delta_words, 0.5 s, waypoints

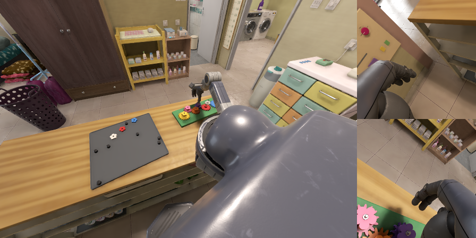R 125 519 662, 0 100 0, -30 0 95, 58, tips 15 10 124, 24 83 125, 6 83 125, -10 40 63, -21 39 58. L -495 544 -198, 0 100 -1, 98 0 -18, 96, tips 15 12 123, 21 -106 124, 4 -106 125, -13 -107 122, -28 -104 102. Base. Head -50 48. Camera 1420, 0 74 67, 100 0 0

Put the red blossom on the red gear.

R left 177 up 8 near 74 ccw 12 open 1t500500500i500500500m500500500r500500503l500500501 L right 0 tipaway 0 B500500500
